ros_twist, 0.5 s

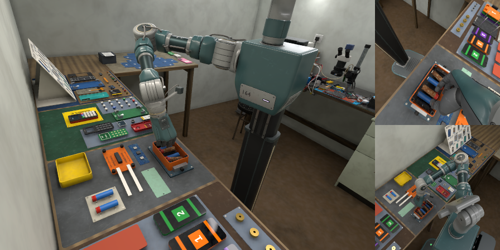R 321 -204 84, -25 -41 -88, 9 89 -44, 11, tips 15 28 125, 15 65 126, 6 44 75, -10 40 66, -21 39 59. Base. Camera 792 325 591, -64 -57 -52, -70 71 8

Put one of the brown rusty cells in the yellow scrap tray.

twist: {linear: {x: 0.001, y: -0.004, z: -0.030}, angular: {x: -0.07, y: 0.03, z: -0.12}}
gripper: {position: 0.012}
thumb: {thumb_x: 0.000, thumb_y: 0.000, thumb_z: 0.000}
index: {index_x: 0.000, index_y: 0.000, index_z: 0.000}
middle: {middle_x: 0.000, middle_y: 0.000, middle_z: 0.000}
ring: {ring_x: 0.000, ring_y: 0.000, ring_z: 0.000}
little: {little_x: 0.000, little_y: 0.000, little_z: 0.000}
cmd_vel: {linear: {x: 0.000, y: 0.000}, angular: {z: 0.000}}
